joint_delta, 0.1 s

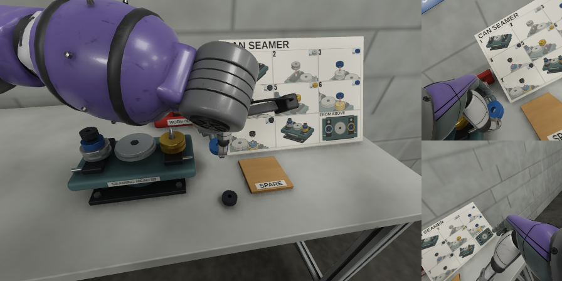R joints 52 69 23 120 -94 74 -105, 495 -300 228, 33 77 -56, 91 -42 -4, 96, tips 15 -12 123, 21 106 124, 4 106 125, -13 107 122. L joints 147 36 -102 126 61 -97 119, 520 101 99, 21 -2 -98, -86 -48 -18, 35, tips 15 -20 124, 24 -69 125, 7 -70 125, -10 -42 56. Torso joints 294. Base. Camera 204 25 341, 78 23 -59, 28 -96 0

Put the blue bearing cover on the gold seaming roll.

R497498501501498500499500 L544542522521519484484485t501484497i499507498m500508498r500499499 T502 B500500500
